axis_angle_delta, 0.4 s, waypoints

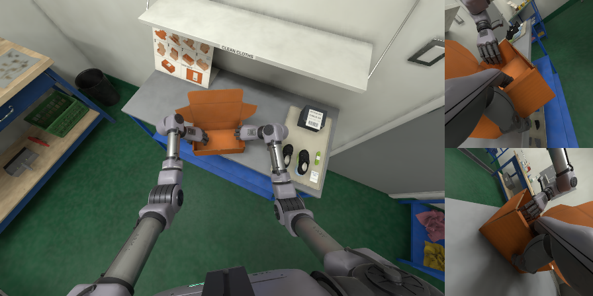R 559 -165 38, 42 12 -90, 6 98 17, 13, tips 16 37 122, 22 66 125, 5 65 125, -12 66 121, -33 68 109. L 562 80 16, 5 -6 -100, 10 99 -5, 52, tips 15 -13 124, 24 -80 125, 5 -81 125, -14 -80 122, -35 -81 109. Base. Head -8 69. Camera 216 -7 788, 36 -5 -93, -14 -99 0

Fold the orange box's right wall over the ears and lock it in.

right position: -0.3 -0.1 -0.2; rotation: -0.99 0.14 0.00 5.5; gripper: 1.2; thumb: 0.1 0.0 0.0; index: 0.0 -0.1 0.0; middle: 0.0 -0.1 0.0; ring: 0.0 -0.2 0.0; little: 0.0 0.1 0.0
left position: -0.5 0.1 -1.0; rotation: 1.00 -0.08 0.06 1.4; gripper: 5.3; thumb: -0.1 0.0 0.0; index: 0.0 -0.2 0.0; middle: 0.0 0.1 0.1; ring: 0.0 0.0 0.0; little: -0.1 0.0 0.0
